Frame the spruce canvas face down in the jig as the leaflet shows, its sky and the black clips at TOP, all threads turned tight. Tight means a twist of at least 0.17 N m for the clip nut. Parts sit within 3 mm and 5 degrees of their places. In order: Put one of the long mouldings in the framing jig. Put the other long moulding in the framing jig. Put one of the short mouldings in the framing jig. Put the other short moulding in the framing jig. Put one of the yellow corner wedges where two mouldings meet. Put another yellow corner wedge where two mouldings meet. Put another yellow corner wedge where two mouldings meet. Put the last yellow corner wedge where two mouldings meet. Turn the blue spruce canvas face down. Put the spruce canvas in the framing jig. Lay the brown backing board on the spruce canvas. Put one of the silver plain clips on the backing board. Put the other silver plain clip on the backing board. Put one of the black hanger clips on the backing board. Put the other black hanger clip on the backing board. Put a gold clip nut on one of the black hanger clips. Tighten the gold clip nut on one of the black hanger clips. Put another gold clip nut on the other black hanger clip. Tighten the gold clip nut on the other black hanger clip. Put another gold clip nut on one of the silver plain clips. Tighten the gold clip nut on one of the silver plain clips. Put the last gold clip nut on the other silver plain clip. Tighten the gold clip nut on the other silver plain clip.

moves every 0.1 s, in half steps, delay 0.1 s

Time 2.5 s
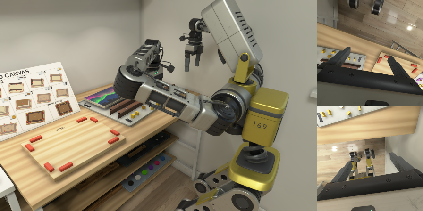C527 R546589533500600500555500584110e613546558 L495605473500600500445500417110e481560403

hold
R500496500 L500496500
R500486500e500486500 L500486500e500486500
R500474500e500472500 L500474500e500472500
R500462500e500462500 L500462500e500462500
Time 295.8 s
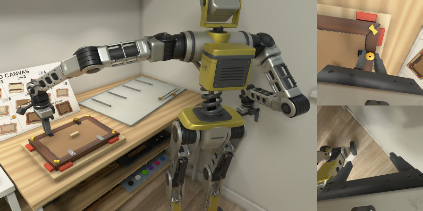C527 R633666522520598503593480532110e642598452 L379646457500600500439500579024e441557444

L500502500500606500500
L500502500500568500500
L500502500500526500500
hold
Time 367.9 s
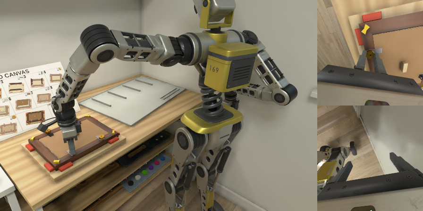C527 R614666543517598510576480562110e646598480 L419644423500600500463500593022e461534404

L498502500500600500500
L498502500500564500500
hold
hold
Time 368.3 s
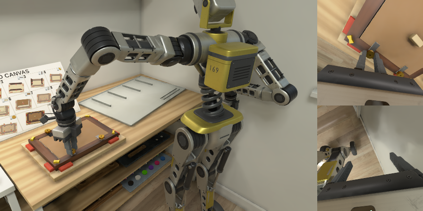C527 R614666543517598510576480562110e646598480 L419644423501600499528500596022e461535403

hold
L498502500502500502510
L498502500500500502509
hold
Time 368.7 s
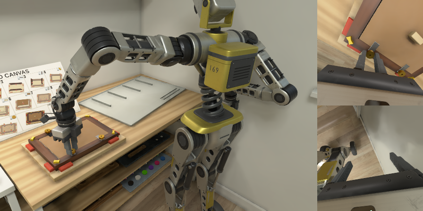C527 R614666543517598510576480562110e646598480 L419644423500600500531500595033e462535403

hold
L502500500500474500500
L502500500500430500500
L500500500500398500500
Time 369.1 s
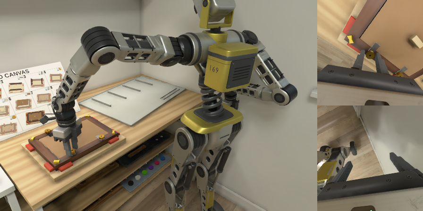C527 R614666543517598510576480562110e646598480 L419645423500600500517500599031e461535403

L500500500500388500500
L500502500500386500500
L500502500500386500500
L498500500500386500500
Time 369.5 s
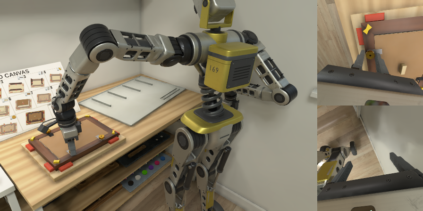C527 R614666543517598510576480562110e646598480 L419645423500600500440500580031e460533405

L500500500500386500500
L500500500500386500500
L500502502500386500500
L500502500500386500500
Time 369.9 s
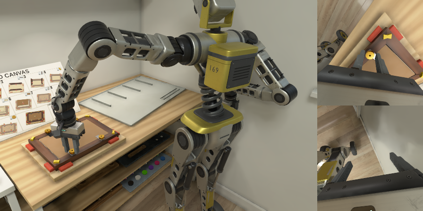C527 R614666543517598510576480562110e646598480 L419645423500600500400500508031e459532407

L500500500500386500500
L500500500500386500500
L500500500500386500500
L500502502500386500500
